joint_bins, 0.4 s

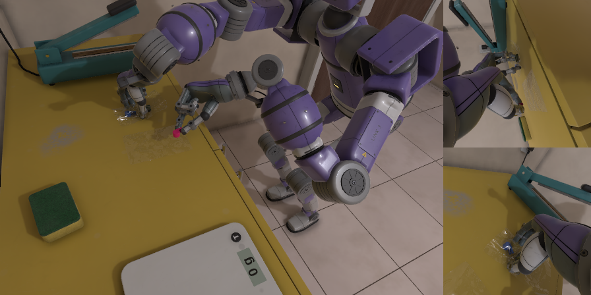R joints 140 -10 -102 30 -109 104 -74, 699 -45 15, -1 -1 -100, 31 -95 1, 42, tips 15 19 124, 24 76 125, 6 76 125, -10 40 65. L joints 93 32 -43 125 21 -83 -25, 624 100 51, 76 39 -51, -46 89 0, 0, tips 15 -36 124, 16 -54 125, 6 -45 64, -10 -42 57. Torso joints 186. Camera 781 569 488, -34 -61 -71, -90 43 7

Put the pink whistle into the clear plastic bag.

128 128 128 128 128 128 128 92 128 127 128 128 127 128 128 127 128 128 129 126 130 110 113 145 138 130 119 0 128 128 128 128 128 128 128 128 128 128 128 128 128
